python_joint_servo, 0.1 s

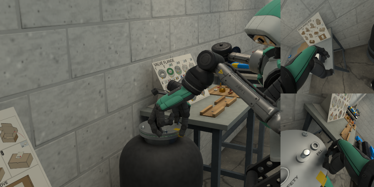R joints 105 36 -113 104 -104 104 -26, 469 -201 32, 0 0 -100, 5 -100 0, 5, tips 18 33 106, 18 61 108, 7 45 62, -10 42 57, -22 41 51. L joints 136 114 -96 137 82 -91 31, 339 400 231, 0 -1 -100, -99 -17 1, 44, tips 15 -17 125, 24 -76 125, 6 -77 125, -10 -40 66, -22 -39 60. Torso joints 248. Base. Camera 113 1223 567, 34 -90 -26, -94 -35 -3
right.servo_j([1.836, 0.628, -1.968, 1.813, -1.810, 1.822, -0.456])
right.gripper.move(0.005)
right.move_thumb(0.018, 0.033, 0.106)
right.move_index(0.018, 0.061, 0.108)
right.move_middle(0.007, 0.045, 0.062)
right.move_ring(-0.010, 0.042, 0.057)
right.move_little(-0.022, 0.041, 0.051)
left.servo_j([2.379, 1.982, -1.673, 2.389, 1.428, -1.588, 0.549])
left.gripper.move(0.044)
left.move_thumb(0.015, -0.017, 0.125)
left.move_index(0.024, -0.076, 0.125)
left.move_middle(0.006, -0.077, 0.125)
left.move_ring(-0.010, -0.040, 0.066)
left.move_little(-0.022, -0.039, 0.060)
torso.move(0.248)
base.move(0.000, 0.000, 0.000)

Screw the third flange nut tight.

right.servo_j([1.868, 0.526, -2.031, 1.584, -1.489, 1.848, -0.132])
right.gripper.move(0.000)
right.move_thumb(0.018, 0.040, 0.103)
right.move_index(0.019, 0.056, 0.105)
right.move_middle(0.007, 0.045, 0.063)
right.move_ring(-0.011, 0.042, 0.057)
right.move_little(-0.021, 0.041, 0.052)
left.servo_j([2.381, 1.980, -1.670, 2.391, 1.431, -1.591, 0.552])
left.move_ring(-0.010, -0.040, 0.067)
left.move_little(-0.021, -0.040, 0.059)
